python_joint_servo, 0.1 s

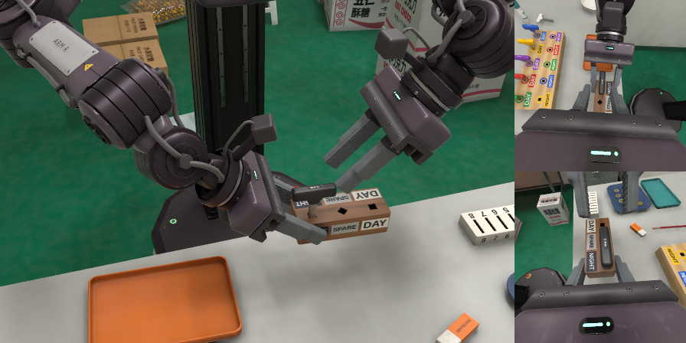R joints 69 39 -62 65 -69 24 33, 627 -114 106, 12 78 -61, 99 -15 0, 50. L joints 108 4 -127 50 -18 61 81, 645 -85 194, -10 -66 -74, -99 14 0, 36. Torso joints 653. Camera 1106 -354 633, -72 26 -64, 34 94 0
right.servo_j([1.212, 0.672, -1.082, 1.138, -1.203, 0.416, 0.577])
right.gripper.move(0.050)
left.servo_j([1.893, 0.070, -2.221, 0.872, -0.307, 1.060, 1.422])
left.gripper.move(0.036)
torso.move(0.653)

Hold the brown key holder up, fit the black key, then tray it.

right.servo_j([1.211, 0.673, -1.081, 1.139, -1.202, 0.418, 0.577])
right.gripper.move(0.033)
left.servo_j([1.868, 0.051, -2.213, 0.876, -0.308, 1.026, 1.423])
left.gripper.move(0.030)
